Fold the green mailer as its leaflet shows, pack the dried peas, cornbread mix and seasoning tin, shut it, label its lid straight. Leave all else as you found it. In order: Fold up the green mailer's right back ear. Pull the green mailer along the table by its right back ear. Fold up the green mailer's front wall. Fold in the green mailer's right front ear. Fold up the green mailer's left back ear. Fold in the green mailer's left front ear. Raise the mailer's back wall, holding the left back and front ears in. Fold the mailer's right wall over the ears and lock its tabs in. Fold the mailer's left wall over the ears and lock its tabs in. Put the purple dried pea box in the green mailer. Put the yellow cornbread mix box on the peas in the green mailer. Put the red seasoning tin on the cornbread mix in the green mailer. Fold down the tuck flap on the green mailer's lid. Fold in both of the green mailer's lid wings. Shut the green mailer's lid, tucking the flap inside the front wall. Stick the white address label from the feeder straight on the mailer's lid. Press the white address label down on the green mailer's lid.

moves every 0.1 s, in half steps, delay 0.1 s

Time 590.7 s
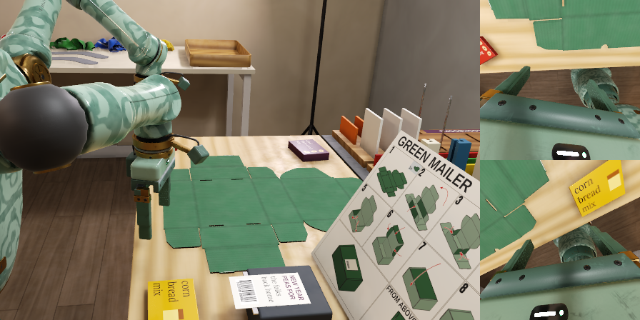C523 R467611436500600500489500401110e451544366 L449607531501600500489500401110e390515551

hold
R497492499e497486502 L497492499e500490496
R497476499e487464506 L497476499e498470494
R497460499e481446507 L497462499e498456494
R497454499e479444509 L497456502e500454496
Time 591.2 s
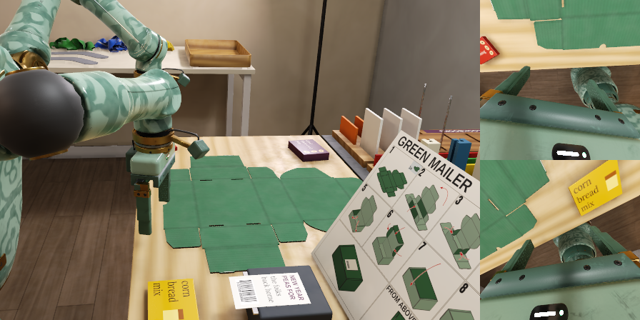C523 R467606436500600500489500401110e448537367 L449603531501600500489500401110e390510550

R500464500e484454508 L500464500e503460501
R503480501e488468508 L502478499e507472503
L502494499e507488503
hold
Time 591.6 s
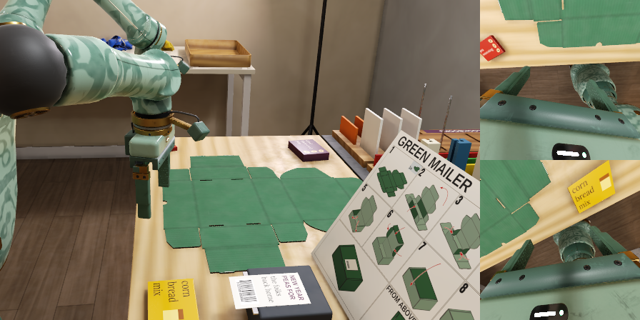C523 R467601436500600500489500401110e446529368 L449598531501600500489500401110e391503550

hold
hold
R497498499
hold
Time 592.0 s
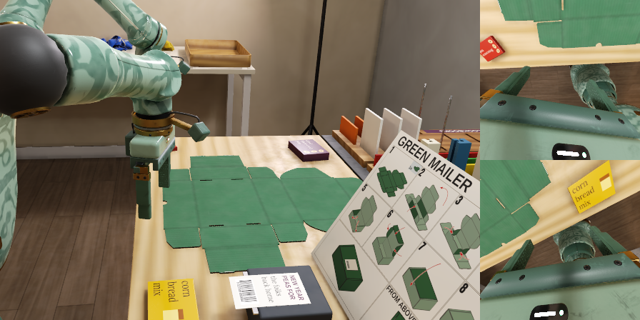C523 R467602436500600500489500401110e446530368 L449598531501600500489500401110e391504550

R497500502503502501500
R491500508505506504500
R485498517510510508500e501502497
R479498523514514510500e501502497
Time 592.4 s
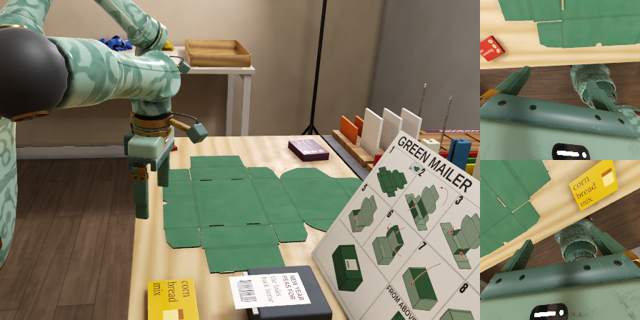C523 R465602438497600504485503401110e446530368 L449598531501600500489500401110e391504550

R473496529517520515500e500502493
R467492538522526519500e501504490
R464488544525530524500e502508489
R462482548527536528500e501506487
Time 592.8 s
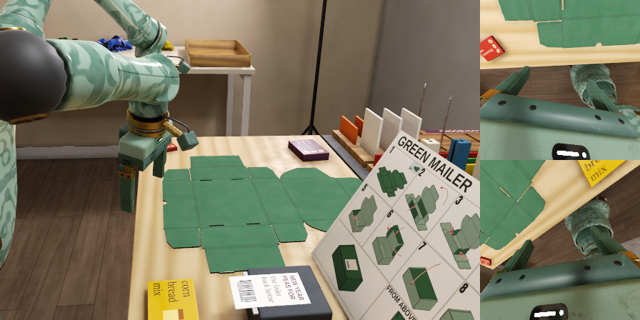C523 R458600446485597521465514407110e446531366 L449598531501600500489500401110e391504550

R459474555529542534500e501508483
R458464560532548542500e502510484
R462456563530552547500e502516482
R467444564530558554500e502516482
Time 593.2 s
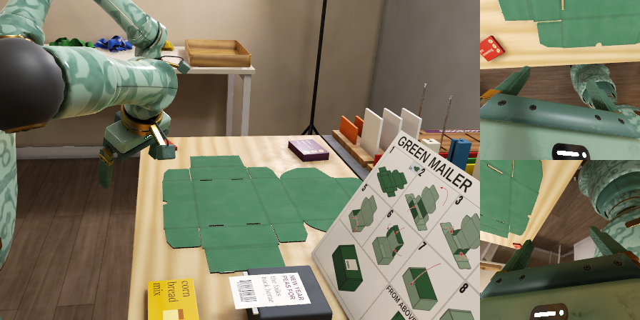C523 R450593459470582548430516430110e446533363 L449598531501600500489500401110e391504550

R476432563531562563500e501514480
R489424560529566571500e503522479
R505418556528568580500e502522477
R521416548526570588500e501522476
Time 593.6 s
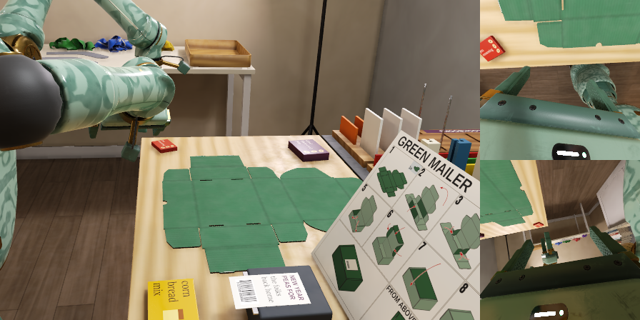C523 R447577472467552579406481473110e447536359 L449598531501600500489500401110e391504550

R538416537523572595500e500520474
R556424524523572602500e499520472
R570436509522572607500
R583452496521570613500
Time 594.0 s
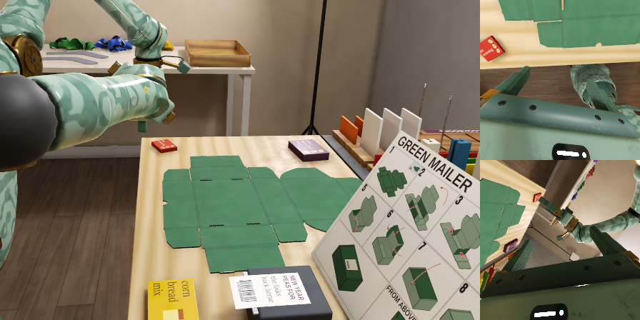C523 R459561478489520597442419510110e447540354 L449598531501600500489500401110e391504550

R595470481519570614500
R607488467516572609500
R613500451514574603500
R611510436512576597500
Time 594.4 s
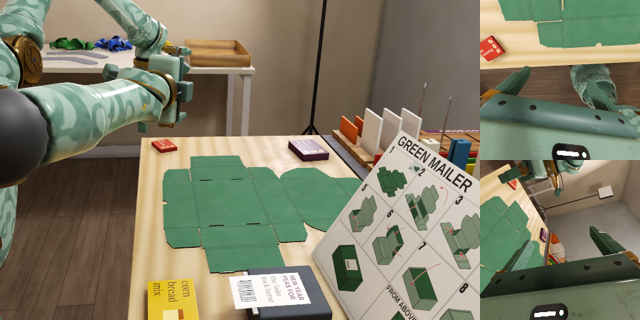C523 R482558472529517594527404508110e446540350 L449598531501600500489500401110e391504550

R600520423512578592500
R582530414514578588500
R562538405515578586500
R543544401512576581500
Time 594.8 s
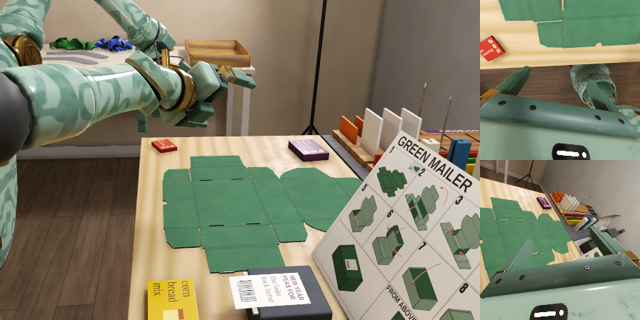C523 R500564453559540570576444468110e443534346 L449598531501600500489500401110e391504550

R523544402510576574500
R502542404510576570500e488474489
R485538407508572564500e489476490
R472532413505566559500e487474491 Le500498500
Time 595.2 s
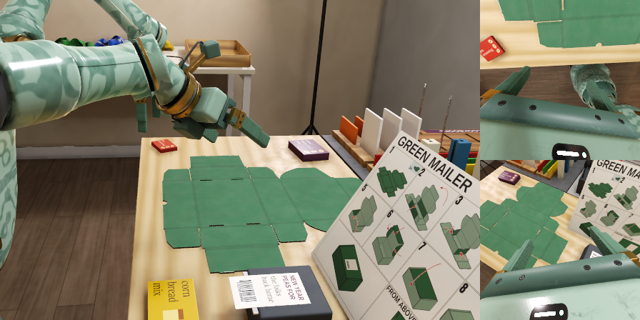C523 R502574433560570539564488424110e441529344 L449598531501600500489500401110e391504550

R462526420503564556500e488474496
R455520427499560550500e490480495
R450512434498554544500e488476496
R449506443496548538500e490482495
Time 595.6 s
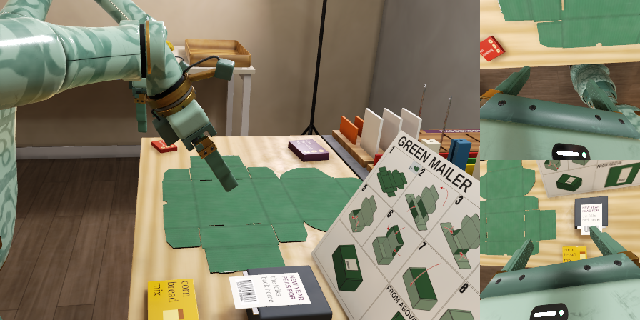C523 R493578416542589516525506403110e438524342 L449598531501600500489500401110e391503550

R451502446494544535500e492488495
R460502445495538532500e493492493
R470502443495532529500e494500487
R479506442495528525500e496510483
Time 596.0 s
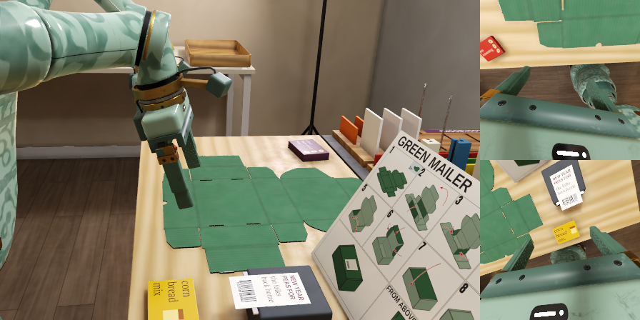C523 R484579404522597503494504400110e436523339 L449598531501600500489500401110e391504550

R489506445496522519500e496514479
R493506452498514516500e497514481
R493506464499510513500e499512487
R495506477498508508500e500510493
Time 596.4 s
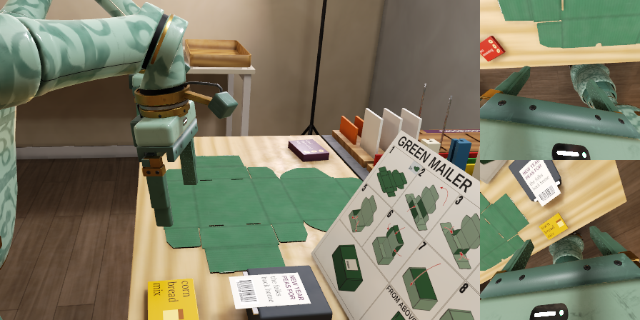C523 R482580394510599499481501402110e435526335 L449598531501600500489500401110e391503550

R500502488e500506496
hold
hold
hold
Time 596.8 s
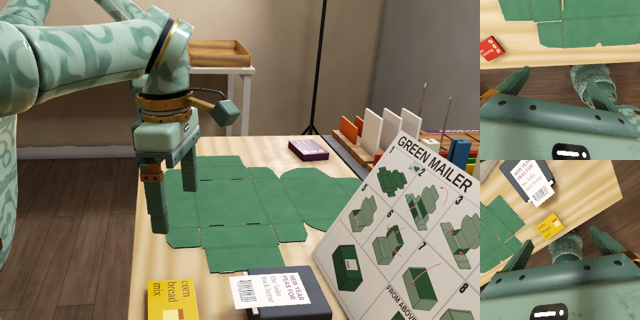C523 R482581393509600498479500402110e435527334 L449598531501600500489500401110e391504550

hold
hold
L500500500499498498500
L501502502496494498500e494512513
L505504504491492497500e487526525
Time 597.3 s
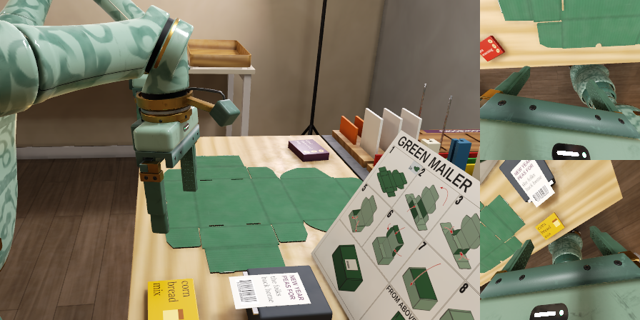C523 R482581393509600498480500402110e435526334 L450598531502600498491499400110e390505551

L508506505488488496500e485538531
L513510501485486495500e482552535
L518514498482484495500e483564540
L521518491478484495500e487576542
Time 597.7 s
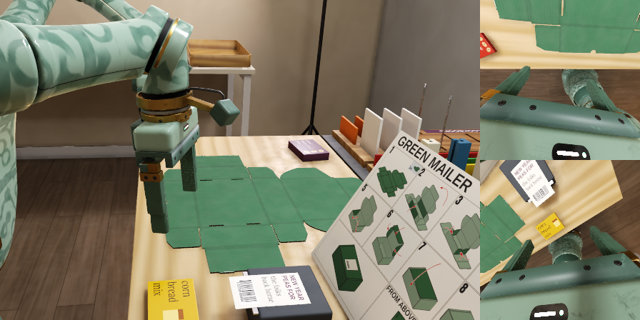C523 R482581393509600498480500402110e435526334 L453600531506599487501487401110e387516559

L525522484475486497500e496588541
L532526472473488498500e509598537
L541526457474490500500e522600531
L547524444474496500500e542604521
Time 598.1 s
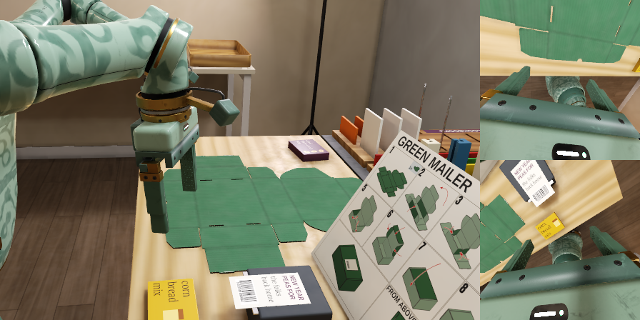C523 R482581393509600498480500402110e435526334 L460606525509594468510467406110e389537567

L552520429475502502500e561604510
L559514414479506504500e581592496
L561504403484510505500e600574481
L559494393490514507500e610556467
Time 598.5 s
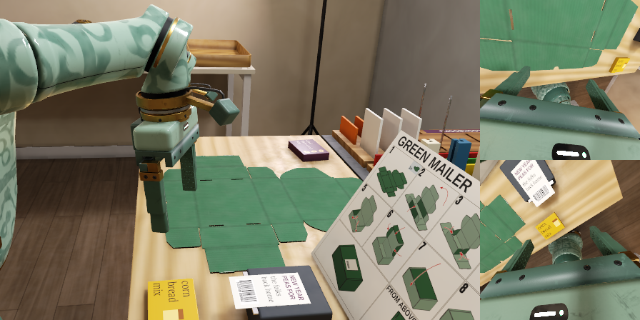C523 R482581393509600498480500402110e435526334 L472609507504588452508452412110e406557566

L556480388498518504500e617534453
L551470386506520501500e618512440
L547462391513520501500e615490431
R497500499 L540456400518518498500e604468426
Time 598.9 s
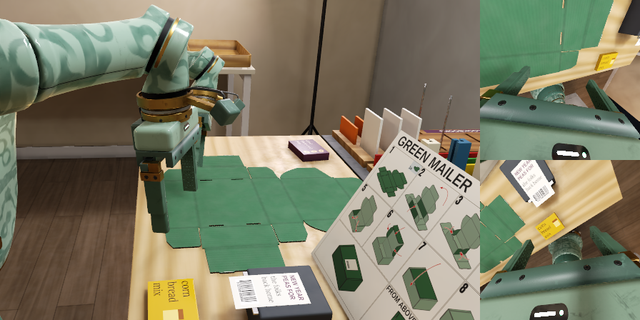C523 R482581393509600498480500402110e435526334 L484604483494589456496455411110e432560553

L533452412525516494500e589452424
L529448424527514490500e575440421
L525446436527512487500e558436424
L523448447528508484500e543434430
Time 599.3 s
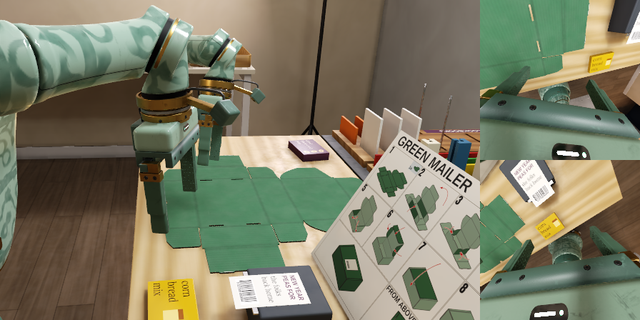C523 R482581393509600498480500402110e435526334 L491593466495597475484474405110e449548536

L520452456526504485500e531438434
L514456467524502485500e523444440
L513462475520502487500e513454454
L508470483515502490500e506462465
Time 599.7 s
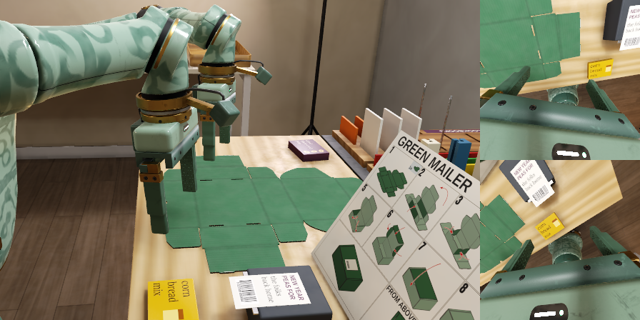C523 R482581393509600498480500402110e435526334 L495583458505600493480494402110e454535523

L505480490509500492500
L502490496504500495500
L499496498
hold
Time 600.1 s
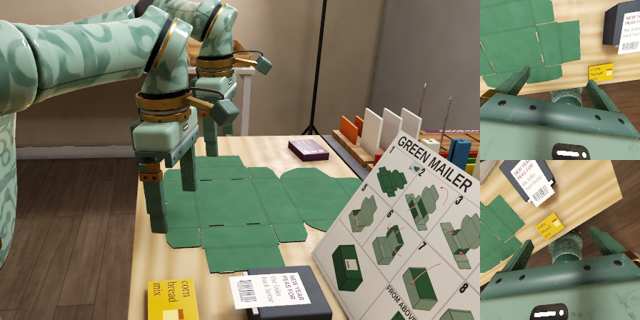C523 R482581393509600498480500402110e435526334 L496581456508600498480500402110e455532520

L500498500500500500500
hold
B501501502
B503506510
L498500501 B507514521
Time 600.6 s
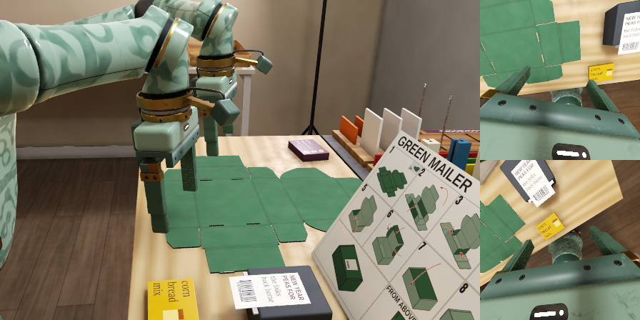C523 R483581394509600499481501402110e437526336 L496580458508600498481500402110e454532522

B511522533
B514528544
B516533551
B517536555
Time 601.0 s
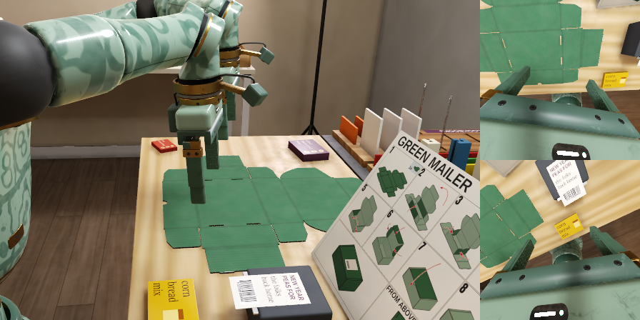C523 R494581422509600500493500400110e455526358 L499581487509600499493500400110e449532545

B517536556
B517535554
B515532549
B513527542
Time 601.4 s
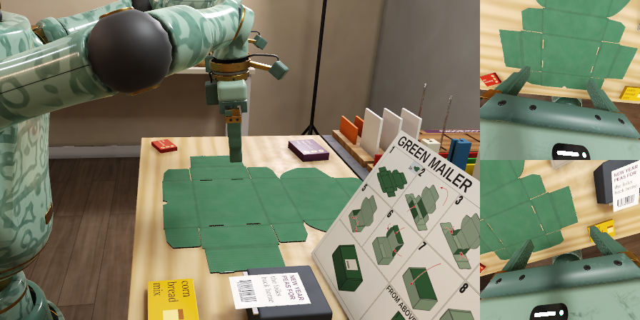C523 R503581460509600501510500400110e475526390 L496581525508600500510499400110e438532573

R498498497500500500500 B510520532
B506513519
B503505507
hold
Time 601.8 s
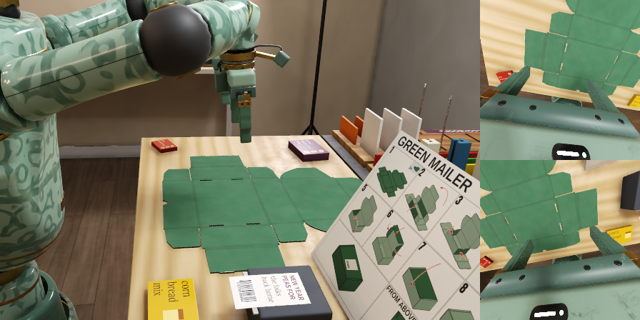C523 R504581476509600501516499401110e481526404 L494581540509600501516499401110e433532584

L500498496
hold
hold
hold
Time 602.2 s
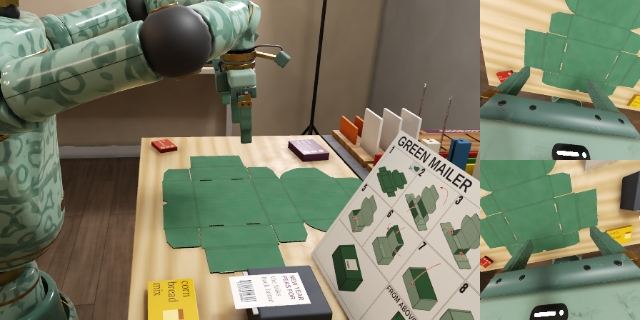C523 R504581475509600501516500401110e481526403 L494581539509600501516500401110e433532584

hold
hold
hold
R522538500501500502500 L506538484499500503500
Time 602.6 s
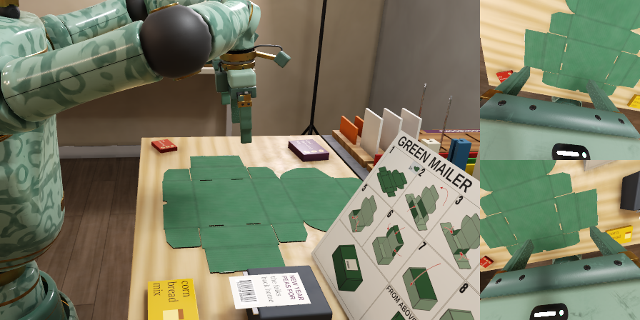C523 R504581475509600501516500401110e481526403 L494581539509600501516500401110e433532584

R544580498500500504500 L515576469499500503497
R556598495502500506500 L522592464500500504500
R556594497 L518590465500500504495
R551592498502498503500 L514588462499500503500
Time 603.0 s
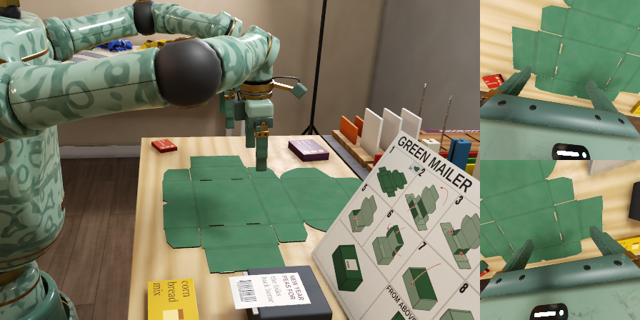C523 R515600475505600502516502401110e485540406 L498599532505600501516500401104e440542579

R551592498502498503500 L515588464498500504497
R553596497502500503500 L518590465498500504500
R553594497502500503500 L519590464499500503497
R547586498502500503500 L516584466499500503500
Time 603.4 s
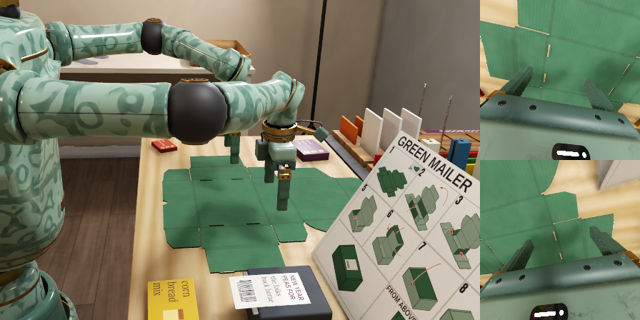C523 R527620475500600504517504401110e487555412 L502619524501600500516500401098e447554571

R537578498501500502500 L513578472499500503497
R521562499 L508562483
R507546500 L502544492
R501524502 L499522498
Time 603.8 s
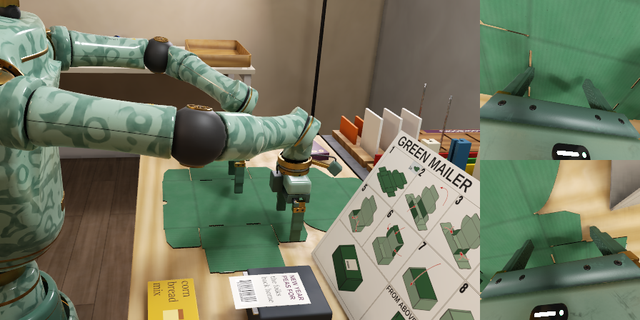C523 R532635475499600504517505401110e486564418 L504634520500600500517500401095e449563565

R500506500
hold
hold
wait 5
L500506500
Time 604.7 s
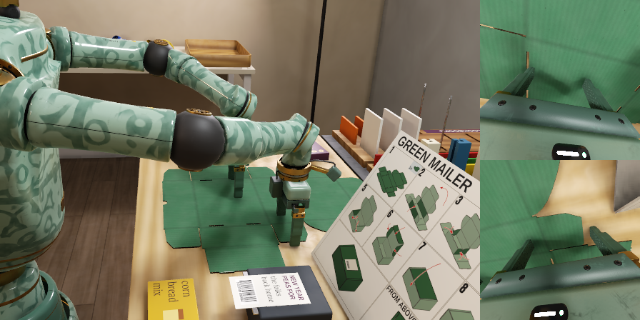C523 R532636475500600505517505401110e486565418 L504634520500600500517500401095e449563565

L500512500
L499514498
L497512499
L497516499
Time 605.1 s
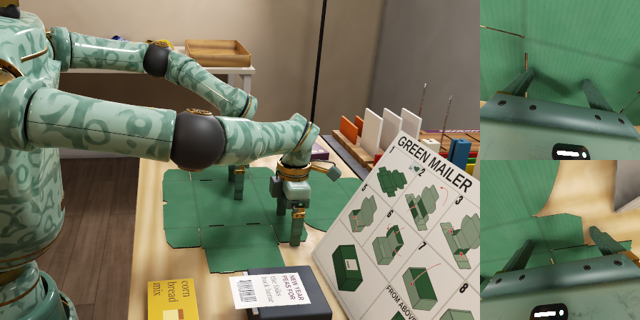C523 R532635475500600505517505401110e486565418 L504636520500600500516500401094e449564565

L497520499
L497524499
L497526499
L497528499
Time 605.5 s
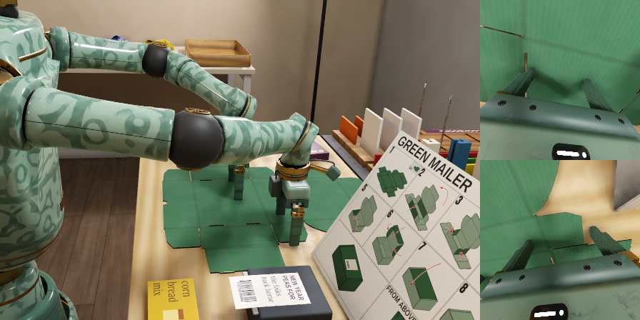C523 R532635475500600505517505401110e486565418 L504636520501600499517499401094e449565564

R503500501
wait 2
R503502501
R503506501
R503508501
R503506501
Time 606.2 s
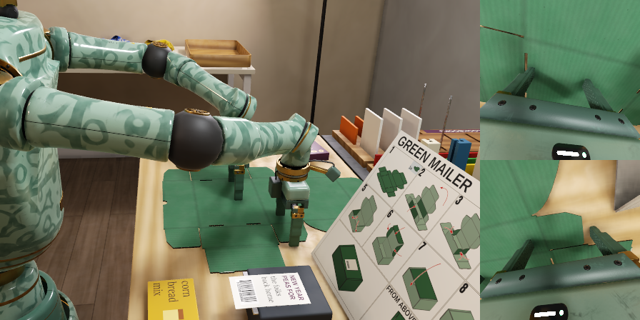C523 R532636475500600505517505401110e486565418 L504636520501600499517499401094e449565564

R503506501
hold
R502506503
R502506506
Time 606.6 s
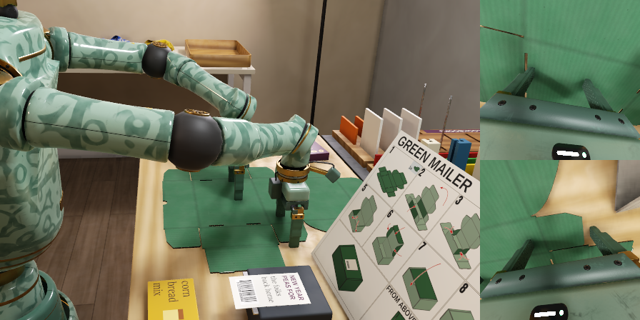C523 R532636475500600504516504401110e486566419 L504636520501600499517499401094e449565564

R500506512
R499506517
R499504517
R501504516
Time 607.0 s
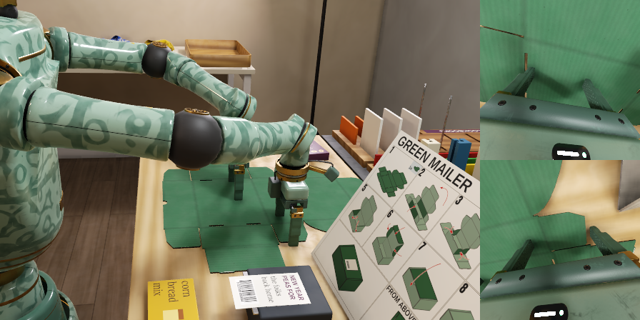C523 R531637476500600503516503401110e486566421 L504636520501600499517499401094e449565564

R501504513503498501500
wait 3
R501506509
R500506512
R500504512
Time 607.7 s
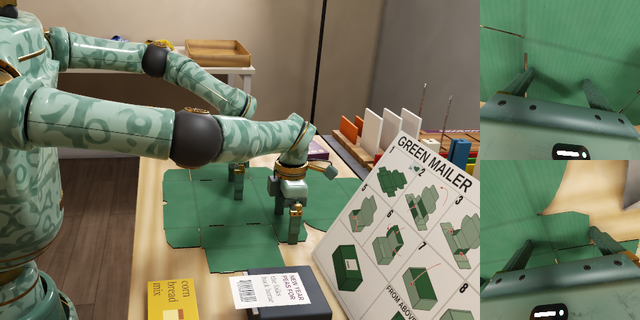C523 R531637477500600503517503401110e486566422 L504636520501600499517499401094e449565565

L497530499
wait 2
R500500512
R502496511506500501500
R502490511511500502500
R499484510517500504500
R499476510524498504500
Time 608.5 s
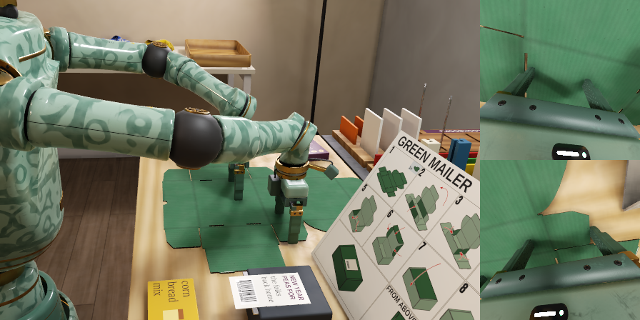C523 R531635477499600507516507402110e486565419 L504636520501600499517499401094e449565565

R500470512529498505500
R499468513529500505500
R500468514525500505500
R499468517519500504500
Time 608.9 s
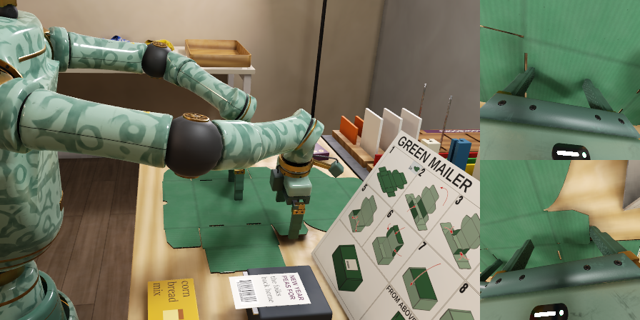C523 R531629478496597524516525404110e486565410 L504636520501600499517499401094e449565565

R499470520518500502500
R498472523517498504500
R497474525514498503500
R498482530
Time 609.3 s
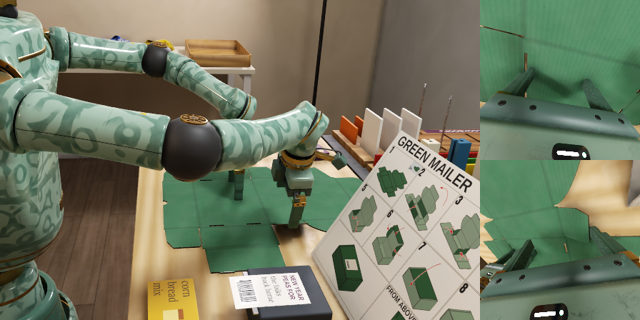C523 R531621480494594534516534407110e486564407 L504636520501600499517499401094e449565565

R496490534
R496500541498500501500
R494512549490500499500
R493526552479498497500
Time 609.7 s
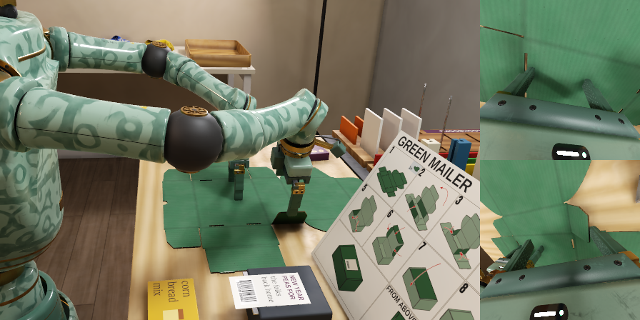C523 R530617485495595530515530406110e487560414 L504636520501600499517499401094e449565565

R494538549475498497490
R495540544483498499500
R494540539496498500478
R497544535511498502500
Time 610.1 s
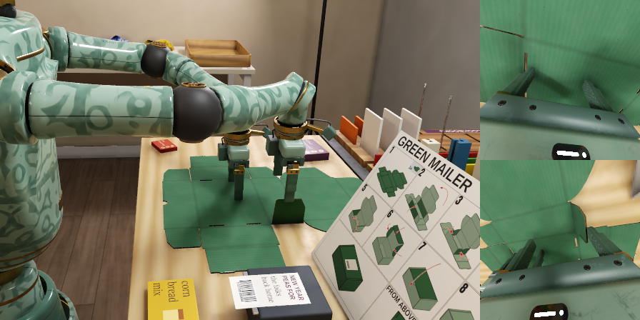C523 R529618491499600507516507402087e485557432 L504636520501600499517499401094e449565564

R496550531521498503485
R498558523525498505500
R501528521523500502485
R499528517516500502500
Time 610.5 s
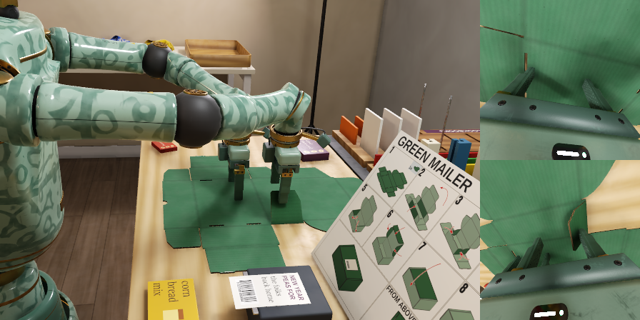C523 R528625497497599517517517403057e485563431 L504636520501600499517499401094e449565565

R501532513513500501490
R502534511510500501500
R501530509506500501500
R502520506
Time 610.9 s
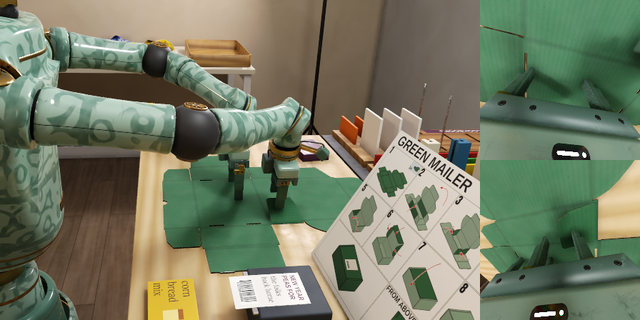C523 R527632500496597525516525405045e484568431 L504636520501600499517499401094e449565565

R504506502
R503482491494500499500
R506462477484500498500e507462496
R510462456479500497500
